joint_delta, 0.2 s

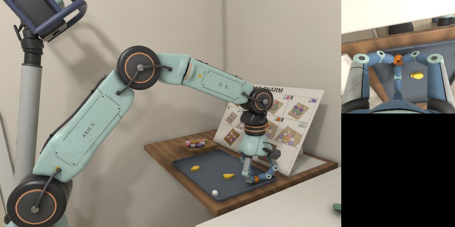R joints 13 24 78 3 65 -152, 548 -122 15, -1 -1 -100, -75 67 0, 19, tips 0 -18 132, 16 9 132, -15 8 132. Torso joints 63. Base. Camera 27 -596 390, 45 87 -22, 88 -47 -7

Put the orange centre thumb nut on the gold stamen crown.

R499488477499536498485t500502499i497498498m504498498 B500500500
